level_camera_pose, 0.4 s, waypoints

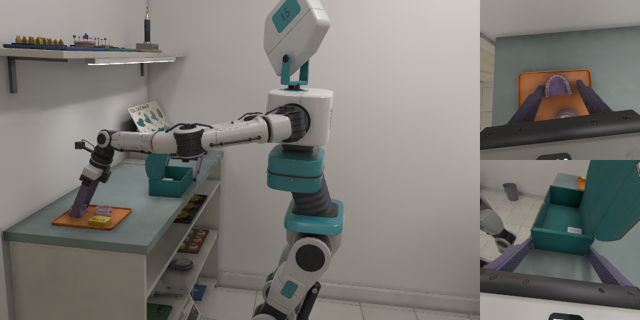R -238 527 1817, -9 56 -83, -99 0 11, 128. L -507 523 1381, -41 91 1, 4 0 100, 79. Base. Camera 547, 1 24 97, 100 -4 0
R440632704491556417401500511128 L373631595459591501504500600079 B500500500

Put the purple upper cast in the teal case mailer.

R440632704491556418401500511128 L373631595459591501504500600052
